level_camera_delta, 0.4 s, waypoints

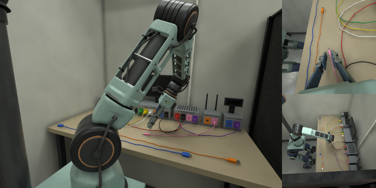R 57 294 694, -49 87 4, 10 1 100, 19. Base. Camera 363, 0 19 98, 100 -2 0

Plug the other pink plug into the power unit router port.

R487546502500499500503
